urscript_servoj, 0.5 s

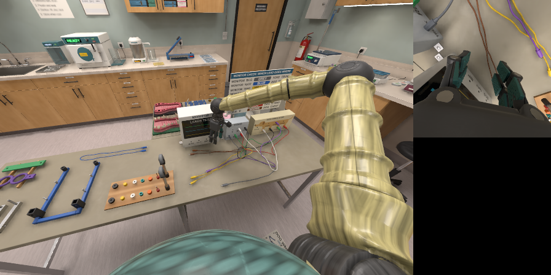R joints 116 44 47 103 -76 -62 8, 750 -264 917, 2 1 -100, -65 76 -1, 58. Torso joints 659. Base. Head -16 42. Camera 130 -24 1515, 72 -21 -67, -28 -96 0
servoj([2.0273, 0.7718, 0.8163, 1.7993, -1.3333, -1.0839, 0.1419])
rq_move(122)
set_torso([0.659])
set_base([0.000, 0.000, 0.0000])
set_head([-0.2803, 0.7316])

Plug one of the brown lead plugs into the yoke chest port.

servoj([1.9348, 0.6308, 0.9034, 1.7510, -1.3357, -1.0791, -0.2846])
set_base([0.000, 0.000, 0.0003])
set_head([-0.2783, 0.7311])
